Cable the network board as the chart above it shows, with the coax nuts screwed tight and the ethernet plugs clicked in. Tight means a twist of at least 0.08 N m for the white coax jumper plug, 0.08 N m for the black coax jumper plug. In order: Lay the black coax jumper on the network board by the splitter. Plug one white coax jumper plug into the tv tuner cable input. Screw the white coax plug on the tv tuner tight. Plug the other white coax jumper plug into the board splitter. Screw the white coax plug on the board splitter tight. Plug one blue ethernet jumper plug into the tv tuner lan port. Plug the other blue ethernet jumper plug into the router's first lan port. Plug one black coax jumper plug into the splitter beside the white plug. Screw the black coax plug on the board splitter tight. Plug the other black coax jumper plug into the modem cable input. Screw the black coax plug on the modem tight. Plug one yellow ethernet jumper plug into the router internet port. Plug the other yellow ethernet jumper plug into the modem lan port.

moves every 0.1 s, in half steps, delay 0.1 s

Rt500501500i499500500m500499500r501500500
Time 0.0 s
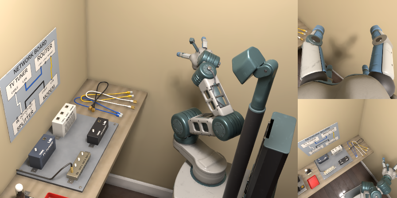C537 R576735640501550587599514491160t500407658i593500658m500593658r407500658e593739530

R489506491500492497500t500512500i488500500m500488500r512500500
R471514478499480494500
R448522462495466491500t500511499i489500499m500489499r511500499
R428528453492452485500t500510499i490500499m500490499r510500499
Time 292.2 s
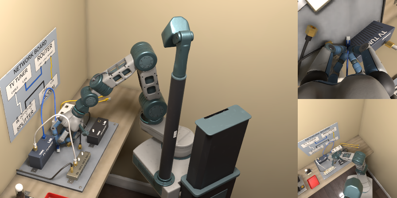C537 R423811576448584484414449509011t500484658i516500657m500514657r489500656e511712601

R513474497
R515470497
R517472498
R514476499
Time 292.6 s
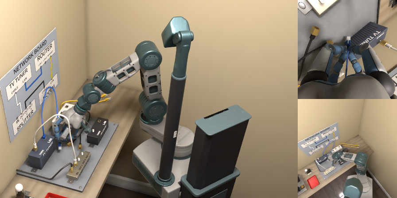C537 R425807575448584484414449509011t500484658i516500657m500514657r489500656e517711602

R506486499
hold
R500498500
hold
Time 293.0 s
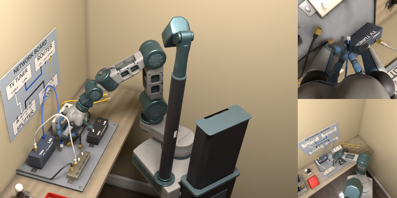C537 R427803575448584484414449509011t500484658i516500657m500514657r489500656e520711603

hold
hold
R500486497510498503500
R501468496520496507500
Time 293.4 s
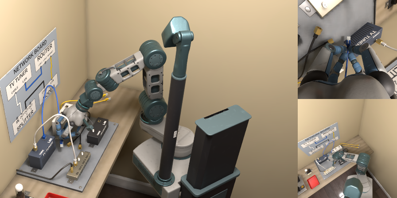C537 R427803575449584484414449509011t500484658i516500657m500514657r489500656e520711603

R502452494529492512500
R502444501538490514500
R497444516541490516500
R494450529543490517500
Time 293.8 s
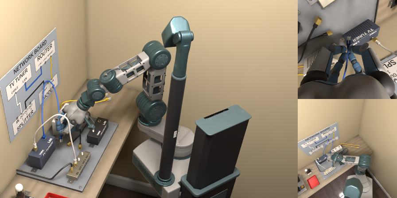C537 R427795575444583496418444496011t500484658i516500657m500514657r489500656e524710602

R494458542544492516500
R493466552544492516500r513500492
R491472558544492516500
R489482564544494513500
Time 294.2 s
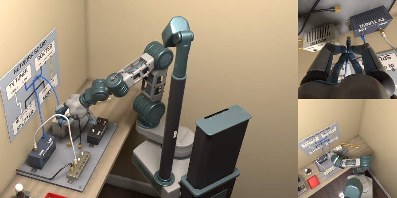C537 R426784584433572518427439469011t500484658i516500657m500514657r489500656e526711602

R486496561541496511500
R484510554534496510500
R488520537519498505500
R492524516
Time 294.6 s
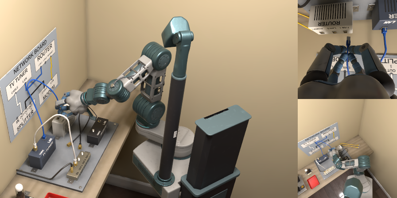C537 R423782597426558534434446448011t500484658i516500657m500514657r489500656e523711600

R495516503502500501500e483500499
R497508500
hold
hold
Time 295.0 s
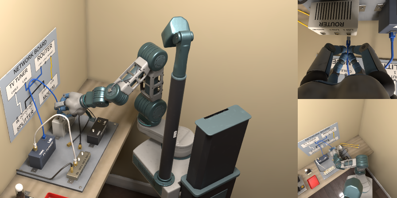C537 R421786599425556535434447447011t500484658i516500657m500514657r489500656e520711599

hold
hold
hold
R500500500500498500500
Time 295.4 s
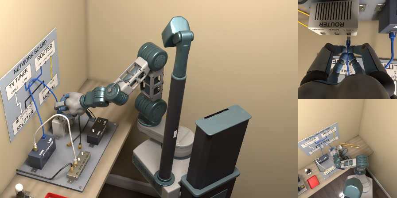C537 R421786599425556535434447447011t500484658i516500657m500514657r489500656e520711599

R500502503498492499500
R498504506497488497500
R496504507495484496500
R496502505495482496500
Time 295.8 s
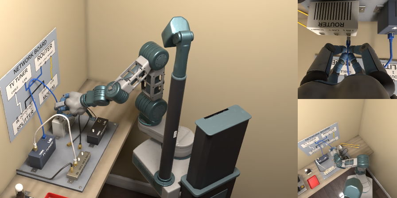C537 R421786599425557532436447445011t500484658i516500657m500514657r489500656e522710601

R498502506497484497500
R498502506497486497500
R499502504498490499500
R500500503
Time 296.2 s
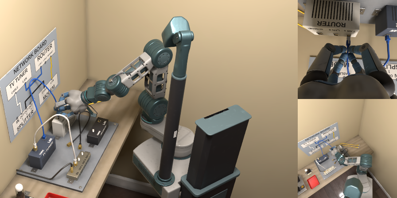C537 R420787600423560522442447439011t500484658i516500657m500514657r489500656e526710606

hold
hold
hold
R499500502500490497500
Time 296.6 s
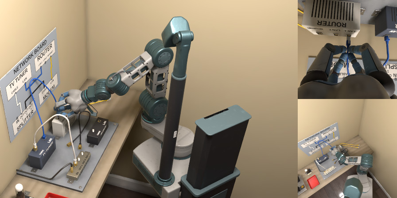C537 R420787601422560519443447437011t500484658i516500657m500514657r489500656e527710607

R499500502500478497500
R499498504500474497500
R499498504498476499500
R499498502498484499500
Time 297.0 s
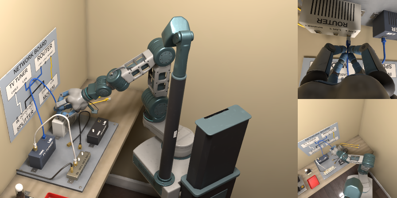C537 R420787601422561511449448432011t500484658i516500657m500514657r489500656e530710609

hold
R500500500
hold
hold
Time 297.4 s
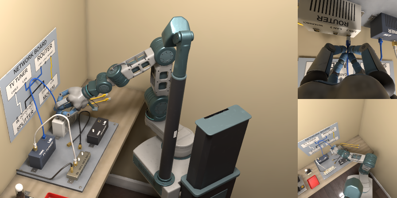C537 R420787601422562504455448427011t500484658i516500657m500514657r489500656e531710611

hold
R500502500
R500504500
R502506501
R503506500
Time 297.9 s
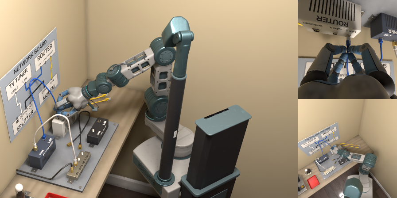C537 R419788601422562504455448427011t500484658i516500657m500514657r489500656e531710611

hold
R500504500
R500506500
R500506500
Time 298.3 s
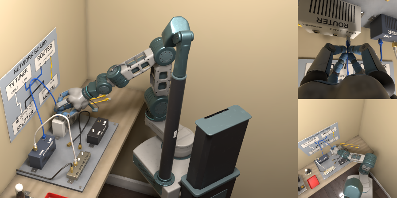C537 R420788601422562504455448427011t500484658i516500657m500514657r489500656e530710611

R500506500
hold
hold
hold
